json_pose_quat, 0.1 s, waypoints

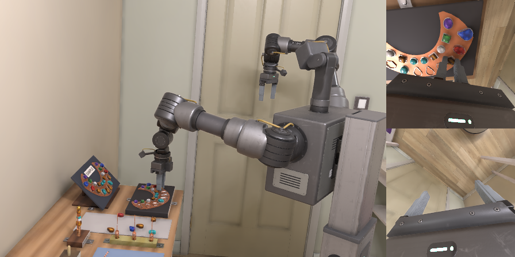R 479 -446 384, 0 0 -100, 0 100 0, 110. L 610 163 36, 0 0 -100, 31 -95 0, 17. Base. Camera -429 1326 670, 59 -77 -23, -78 -62 7
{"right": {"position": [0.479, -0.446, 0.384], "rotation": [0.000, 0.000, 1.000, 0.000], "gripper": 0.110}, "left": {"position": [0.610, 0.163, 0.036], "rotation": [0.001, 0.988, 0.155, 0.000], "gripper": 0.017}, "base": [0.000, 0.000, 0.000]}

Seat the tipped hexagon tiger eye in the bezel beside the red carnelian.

{"right": {"position": [0.479, -0.446, 0.385]}, "left": {"position": [0.610, 0.163, 0.034], "rotation": [0.001, 0.988, 0.153, 0.000], "gripper": 0.027}}
